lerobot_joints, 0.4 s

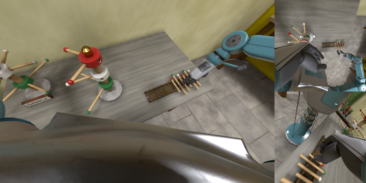R joints 100 52 -113 94 124 -67 -93, 431 -250 133, 6 -9 -99, -52 85 -11, 18, tips 15 30 125, 21 63 125, 4 63 125. L joints 104 45 -52 87 127 -107 137, 434 154 521, -24 -94 -26, -8 -25 97, 20, tips 15 -29 124, 21 -64 126, 4 -64 125. Torso joints 300. Base. Head 8 65. Camera 131 8 572, 42 6 -91, 14 -99 0
{"right_j1.pos": 100.5, "right_j2.pos": 52.3, "right_j3.pos": -113.2, "right_j4.pos": 94.0, "right_j5.pos": 123.7, "right_j6.pos": -67.2, "right_j7.pos": -93.1, "right_grip.pos": 19, "right_thumb_x.pos": 15.0, "right_thumb_y.pos": 30.0, "right_thumb_z.pos": 124.6, "right_index_x.pos": 20.9, "right_index_y.pos": 63.4, "right_index_z.pos": 125.3, "right_middle_x.pos": 3.8, "right_middle_y.pos": 62.9, "right_middle_z.pos": 124.8, "left_j1.pos": 104.4, "left_j2.pos": 45.2, "left_j3.pos": -52.5, "left_j4.pos": 87.1, "left_j5.pos": 126.9, "left_j6.pos": -106.9, "left_j7.pos": 137.3, "left_grip.pos": 21, "left_thumb_x.pos": 15.2, "left_thumb_y.pos": -29.2, "left_thumb_z.pos": 124.4, "left_index_x.pos": 21.4, "left_index_y.pos": -64.2, "left_index_z.pos": 125.5, "left_middle_x.pos": 3.6, "left_middle_y.pos": -64.0, "left_middle_z.pos": 125.1, "t1.pos": 299.7, "forward.pos": 0.0, "left.pos": 0.0, "turn_left.pos": 0.0, "pan.pos": 7.9, "tilt.pos": 65.0}

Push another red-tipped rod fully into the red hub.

{"right_j1.pos": 98.5, "right_j2.pos": 48.6, "right_j3.pos": -112.5, "right_j4.pos": 90.2, "right_j5.pos": 124.1, "right_j6.pos": -66.5, "right_j7.pos": -93.5, "right_grip.pos": 18, "right_thumb_x.pos": 15.0, "right_thumb_y.pos": 30.0, "right_thumb_z.pos": 124.3, "right_index_x.pos": 21.2, "right_index_y.pos": 63.3, "right_index_z.pos": 125.3, "right_middle_x.pos": 3.8, "right_middle_y.pos": 63.1, "right_middle_z.pos": 124.8, "left_j1.pos": 104.4, "left_j2.pos": 45.2, "left_j3.pos": -52.5, "left_j4.pos": 87.0, "left_j5.pos": 126.9, "left_j6.pos": -106.9, "left_j7.pos": 137.2, "left_grip.pos": 21, "left_thumb_x.pos": 15.3, "left_thumb_y.pos": -29.3, "left_thumb_z.pos": 124.3, "left_index_x.pos": 21.2, "left_index_y.pos": -64.0, "left_index_z.pos": 125.3, "left_middle_x.pos": 3.1, "left_middle_y.pos": -64.1, "left_middle_z.pos": 125.1, "t1.pos": 299.6, "forward.pos": -0.1, "left.pos": -0.1, "turn_left.pos": 0.0, "pan.pos": 8.0, "tilt.pos": 65.0}
